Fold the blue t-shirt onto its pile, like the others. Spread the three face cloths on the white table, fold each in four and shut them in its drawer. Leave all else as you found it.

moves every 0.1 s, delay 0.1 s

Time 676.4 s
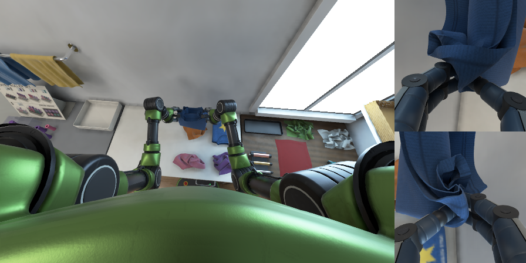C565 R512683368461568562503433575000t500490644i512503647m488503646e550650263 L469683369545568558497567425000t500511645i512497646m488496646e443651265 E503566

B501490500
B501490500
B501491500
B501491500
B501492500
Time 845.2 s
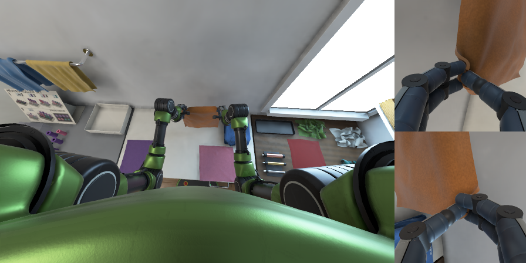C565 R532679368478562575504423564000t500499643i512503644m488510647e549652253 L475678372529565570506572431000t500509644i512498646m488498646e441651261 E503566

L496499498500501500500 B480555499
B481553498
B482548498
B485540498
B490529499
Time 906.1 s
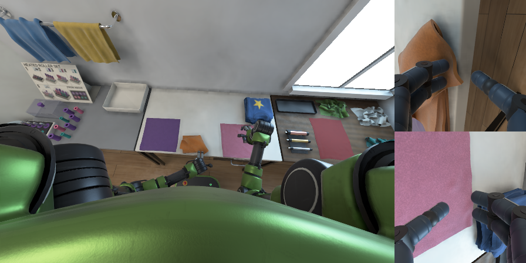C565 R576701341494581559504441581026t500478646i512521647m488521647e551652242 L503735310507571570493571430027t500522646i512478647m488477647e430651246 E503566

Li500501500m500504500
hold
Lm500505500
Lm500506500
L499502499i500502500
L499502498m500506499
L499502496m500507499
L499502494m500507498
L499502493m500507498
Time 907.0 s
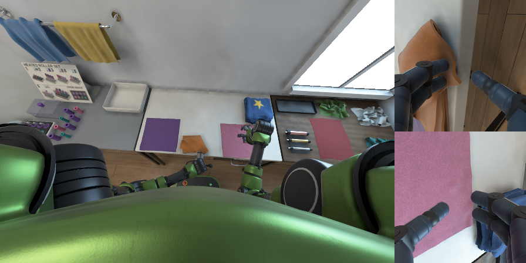C565 R576701341494581559504442581026t500478646i512521647m488521647e551652241 L503735309507571571493571430027t500522646i512478647m488477648e429651246 E503566

L498501493m500506498
L498501493i500503499
L498501494
hold
Li500503499m500504499
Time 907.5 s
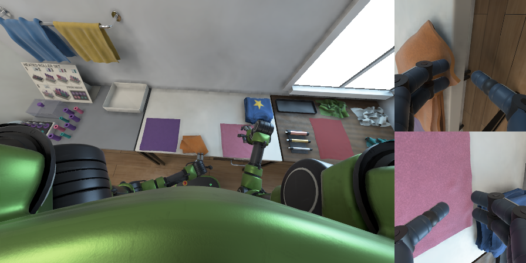C565 R576701341494581559504442581026t500478646i512521647m488521647e551652241 L503735307507571570493571430026t500522646i512478647m488480646e428650246 E503566

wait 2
L499500499t500495500i500506500m500506500
Lm500505500
L499499500t500495500m500505500
L499498501t500495500i500507499m500506499
L499498501t500495500i500508499m500506499
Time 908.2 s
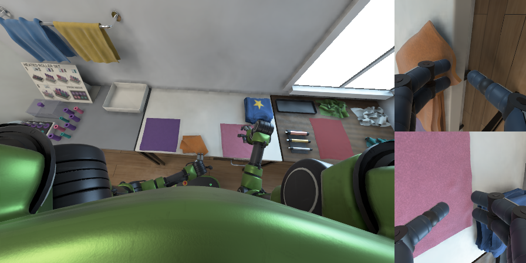C565 R576701341494581559504442581026t500478646i512521647m488521647e551652241 L503734307507571570493571430019t500517646i512480648m488482647e428650246 E503566

L499498501t500495500m500506500
L498498501t500495500i500507499m500506500
L498497501t500495500i500507499m500506500
L498498501t500495500i500507499m500507499
L499498501t500495500i500507499m500507499
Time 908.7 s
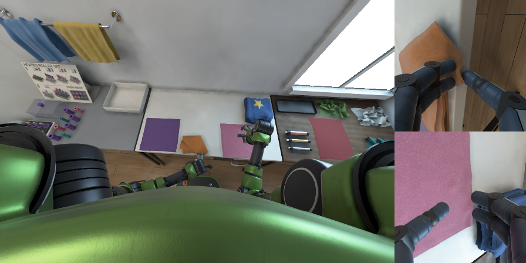C565 R576701341494581559504442581026t500478646i512521647m488521647e551652241 L503733308507571570493571429004t500509646i512487647m488488647e428650245 E503566

Lt500495500i500506500m500507499
Lt500494500i500506500
L499500499t500496499i500507499m500508499
Li500504498m500504498
Lt500486493i500512495m500512495
Lt500477487i500518491m500519491
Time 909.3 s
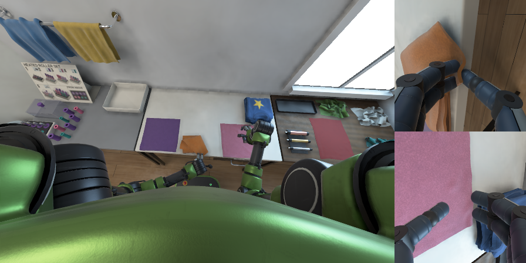C565 R576701341494581559504442581026t500478646i512521647m488521647e551652241 L503732308507571570493571429000t500507647i512491648m488491648e428650245 E503566

Lt500472483i500523488m500524488
hold
Lt500475484
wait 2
L499498500500500500500
L499495501501501500500
L498490502502502500500
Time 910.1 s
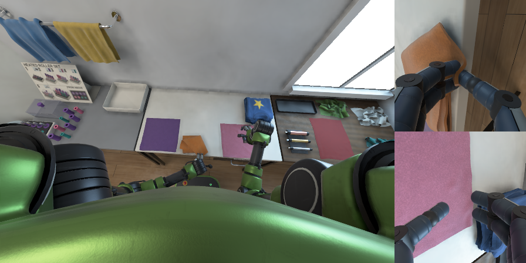C565 R576701341494581559504442581026t500478646i512521647m488521647e551652241 L503732308507571570493571430000t500503645i512492647m488493647e428650245 E503566

L497485503503503500500m500521489
L495482504503504499500
L493480506504505499500
L489479508505505499500
L486478510506506499500
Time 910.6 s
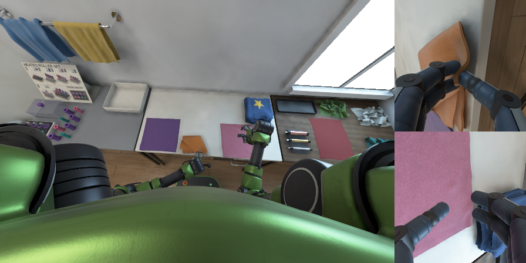C565 R576701341494581559504442581026t500478646i512521647m488521647e551652241 L501725310512567573489574433000t500503645i512492647m488493647e424649243 E503566

L483479511506506499500
L482481512505507499500
L482484512505507499500
L482488512505507499500
L483491511505507499500
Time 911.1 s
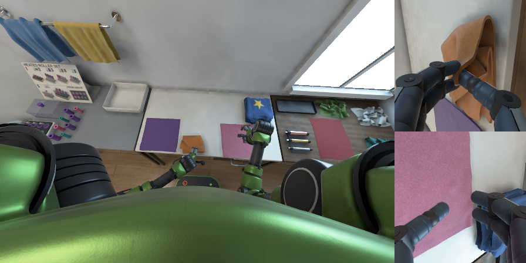C565 R576701341494581559504442581026t500478646i512521647m488521647e552652241 L494716316521561576484579441000t500503645i512492647m488493647e418647235 E503566

L483494511504508499500
L483496511504509499500
L483496511503510499500
L483497510503510499500
L484497509503509499500
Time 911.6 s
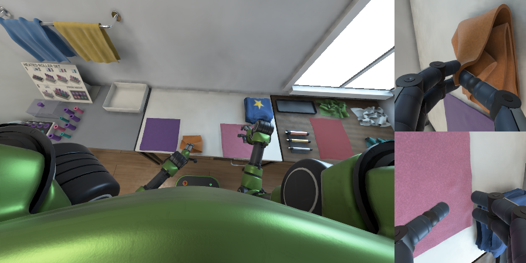C565 R576701341494581559504442581026t500478646i512521647m488521647e552652241 L486714321533557575478582448000t500503645i512492647m488493647e419644225 E503566

L486498509503508499500
L487499508502507499500
L490500506502505499500
L493500504501503500500
hold
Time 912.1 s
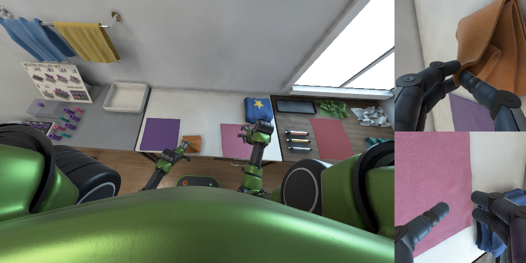C565 R576701341494581559504442581026t500478646i512521647m488521647e552652241 L481713325543553573473585454000t500503645i512492647m488493647e427644218 E503566

L498499500500501500500
hold
hold
L500500499
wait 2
L498501499499501501500
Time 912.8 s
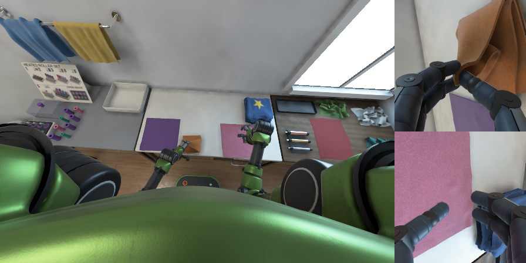C565 R576701341494581559504442581026t500478646i512521647m488521647e552652241 L480713325543553573473585454000t500503645i512492647m488493647e428644217 E503566

L497503498498502501500
L494505498497504502500
L492506497496505503500
L491508496494506504500
L491509494493507505500
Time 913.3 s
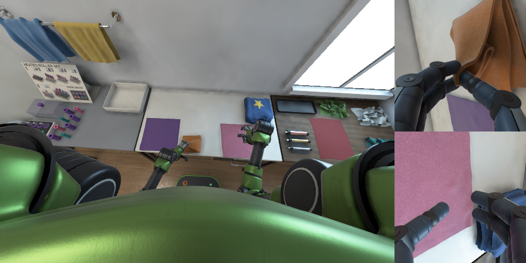C565 R576701341494581559504442581026t500478646i512521647m488521647e552652241 L478715325545557569469582452000t500503645i512492647m488493647e430644217 E503566

L491509494493507505500
L492509493494507505500
L493510493494507505500
L493510492493507505500
L494510491493506506500
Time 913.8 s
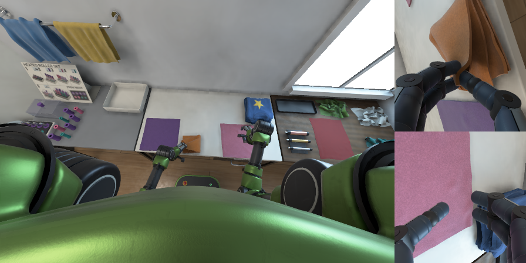C565 R576701341494581559504442581026t500478646i512521647m488521647e552652241 L474719322547567557457574449000t500503645i512493647m488493647e434645219 E503566

L495510491493506506500
L496510490494506506500
L496509491494506506500
L497507492496505505500
L499505495497503503500
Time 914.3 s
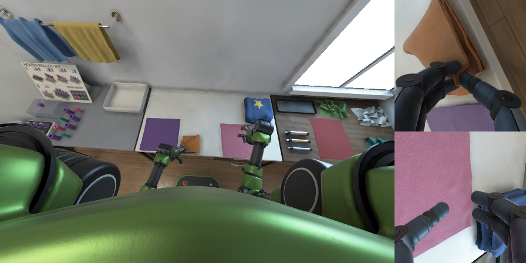C565 R576701341494581559504442581026t500478646i512521647m488521647e552652241 L472724318546576545446565446000t500503645i512493647m488493647e435646222 E503566

L499503496
hold
hold
hold
L500499499t500477485i500521490
L500498499t500486491i500513494m500513493
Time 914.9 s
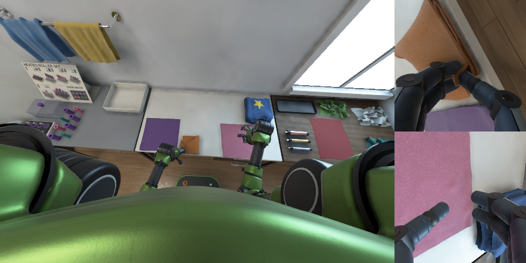C565 R576701341494581559504442581026t500478646i512521647m488521647e552652241 L472726316545579542443562446000t500503645i512493647m488493647e435646222 E503566

L499497499t500504498i500498498m500498498
L499496498t500516500i500488500m500487499
L499497498t500519501i500485500m500485500
L499497498t500517502i500487501m500486501
Lt500507501i500494501m500494501
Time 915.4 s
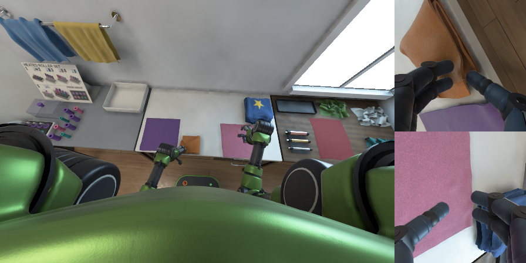C565 R576701341494581559504442581026t500478646i512521647m488521647e552652241 L471725316545579542443562446020t500519645i512482646m488482646e435646222 E503566

Lt500501500i500499500m500499500
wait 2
L499499498
L497499496499500501500
L495499494
L494499493499500501500
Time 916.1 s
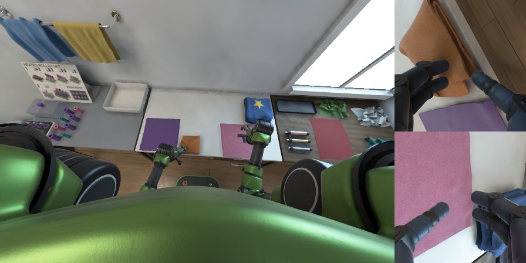C565 R576701341494581559504442581026t500478646i512521647m488521647e552652241 L471724315545579542442561445026t500522645i512479646m488479647e435646221 E503566

L493499493499500501500
L493498494499500501500
L494496496499500501500
L496493499499500501500
L497488504
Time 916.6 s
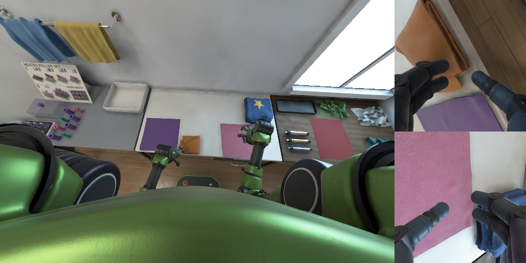C565 R576701341494581559504442581026t500478646i512521647m488521647e552652241 L468723313543581540442559445026t500522645i512479646m488479647e436645219 E503566

L498485508
L499489511
L500494514
L501498517
L501499521
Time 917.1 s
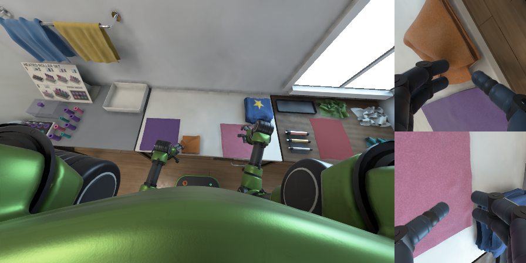C565 R576701341494581559504442581026t500478646i512521647m488521647e552652241 L467719317543581540441559444026t500522645i512479646m488479647e437646221 E503566

L502500524
L502501524
L502501520
L501501515
hold
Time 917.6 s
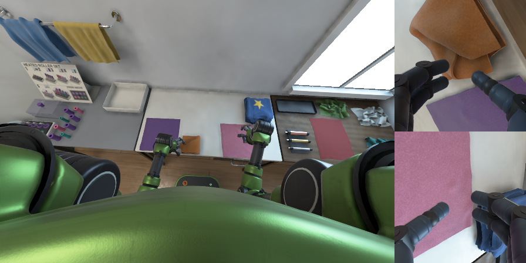C565 R576701341494581559504442581026t500478646i512521647m488521647e552652241 L468719327543581540441559444026t500522645i512479646m488479647e439649230 E503566

hold
L500499500
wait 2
L501501500
L501503501
L502506502
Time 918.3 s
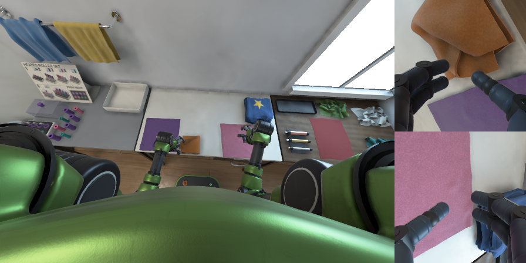C565 R576701341494581559504442581026t500478646i512521647m488521647e552652241 L468720329543581540441559444026t500522645i512479646m488479647e440650233 E503566

L503508503
L504508504
L505507505
L505506506
L506504506
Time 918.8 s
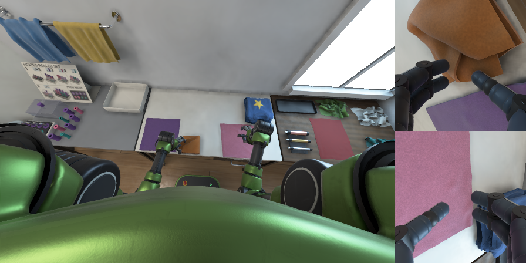C565 R576701341494581559504442581026t500478646i512521647m488521647e552652241 L470723331543581540441559444026t500522645i512479646m488479647e440650236 E503566

L507503506
L507502506
L508501507
L508500506
L507500505
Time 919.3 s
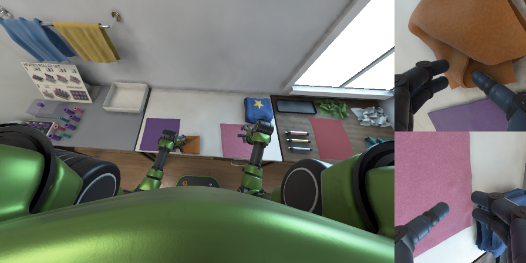C565 R576701341494581559504442581026t500478646i512521647m488521647e552652241 L473725334543581540441559444026t500522645i512479646m488479647e440651240 E503566

L505499504
hold
hold
hold
L501500499499501501500
L502500500499502502500
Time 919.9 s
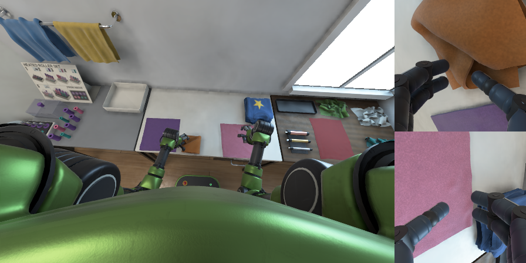C565 R576701341494581559504442581026t500478646i512521647m488521647e551652241 L475725336543581540441559444026t500522645i512479646m488479647e441651242 E503566

L503500501498503503500
L503499501497504503500
L504499501497504504500
L504499501497504504500
L503499500497504503500
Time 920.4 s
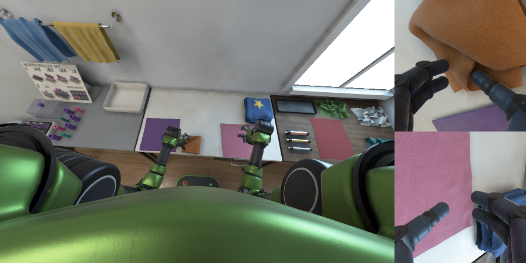C565 R576701341494581559504442581026t500478646i512521647m488521647e552652241 L476725337541584535436554445026t500522645i512479646m488479647e441652245 E503566

L502499500498503503500
hold
L501500499499501501500
hold
hold
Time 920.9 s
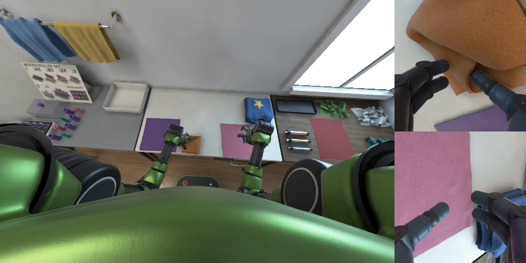C565 R576701341494581559504442581026t500478646i512521647m488521647e551652241 L477725337539587531432550446026t500522645i512479646m488479647e442652248 E503566

hold
Lt500495500i500505500m500505500
hold
L500500500t500495500i500505500m500505500
Lt500495500i500505500m500505500
Lt500495500i500505500m500505500
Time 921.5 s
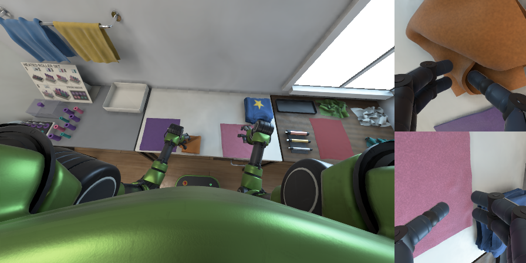C565 R576701341494581559504442581026t500478646i512521647m488521647e551652241 L478725337539587530432549446016t500517645i512484646m488484647e442652248 E503566

Lt500495500i500505500m500505500
Lt500495500i500505500m500505500
Lt500495500i500505500m500505500
Lt500495500i500505500m500505500
Lt500495500i500505500m500505500
Lt500494500i500506500m500506500
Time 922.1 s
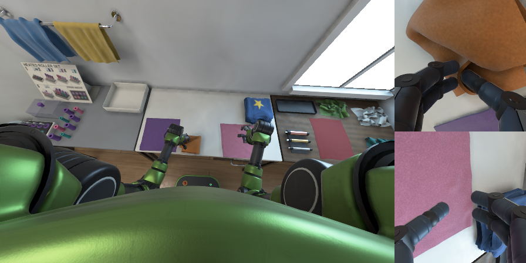C565 R576701341494581559504442581026t500478646i512521647m488521647e551652241 L478725337539587530432549446001t500509646i512491647m488491647e442652249 E503566

Lt500496499i500506499m500507499
Lt500498499i500508499m500508499
Lt500491496i500507497m500508496
Lt500480490i500514493m500514492
Lt500471484i500520489m500521488
Lt500470483i500522488m500523488
L499500499
hold
L499501499
L500501499
hold
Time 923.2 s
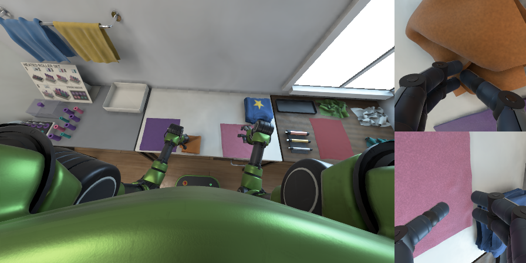C565 R576701341494581559504442581026t500478646i512521647m488521647e551652241 L477725337539587530432549446000t500507646i512494647m488496647e442652248 E503566

Lt500474484
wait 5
R498500498500499500500t500505500i500495500m500495500 Lt500477486i500518490m500516491
R495500497500497500500 L499499499500500499500t500492493i500505495m500503496
R492500495499495499500t500505500i500495500m500495500 L499498499500501499500t500509499i500491499m500488500
R490500494499493499500t500505500i500495500m500495500 L498497498500501499500t500515501i500486500m500483501
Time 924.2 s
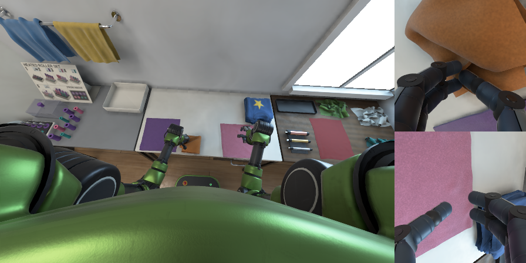C565 R575701340493581558502442581018t500482646i512517647m488518647e551652241 L477725337540587530432550446000t500507645i512493646m488496645e442652248 E503566

R488501493499492499500t500505500i500495500m500495500 L498496498500502498500t500517501i500484500m500482501
R485501492499490498500t500505500i500495500m500495500 L498496498t500510501i500490501m500489501
R481502490498488498500t500505500i500495500m500495500 L498496498500502498500t500503500i500497500m500496500
R478502489498486498500t500505500i500495500m500495500 L498495498499502498500
R475503488498485498500t500505500i500495500m500494500 L498495499499502497500m500501500
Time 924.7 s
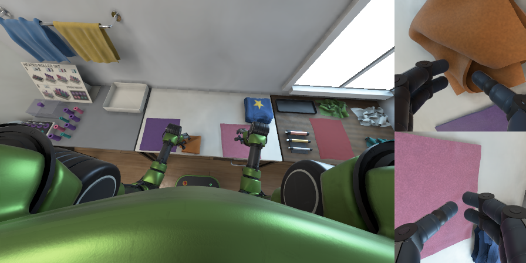C565 R568702337487583555488444582004t500489646i512510647m488511647e551651238 L477724336543586529432551448027t500523646i512478647m488478647e442652248 E503566

R473503488498484497500t500505500i500495500m500494500 L499495499499503497500
R471504488498484497500t500504499i500497499m500497499 L499495499499503497500
R470505489498483498500t500511495i500491496m500491496 L500495499499503497500
R469505489497483498500t500519489i500485492m500485492 L500496500499503496500
R469505489497483498500t500520488i500484492m500484492 L502496500499504496500
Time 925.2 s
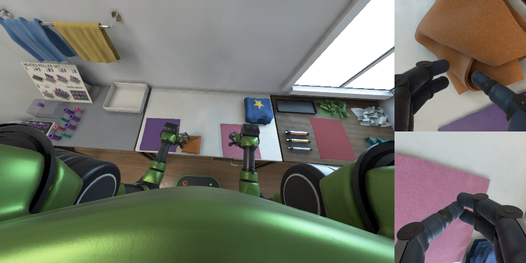C565 R555704332477585547465447578000t500497644i512504646m488504646e552651234 L476722336548584525432554450026t500522645i512479646m488479647e442652248 E503566

R468505489497483497500t500512494i500490496m500490496 L503497500498504496500
R467506489498483497500t500505498i500496498m500496498 L504497500498504496500
R466506490498483498500t500498501i500501501m500501501 L505497500498504497500
R465506490499482498500m500501500 L506496500498505497500
R462506490499481498500 L506497499498505496500
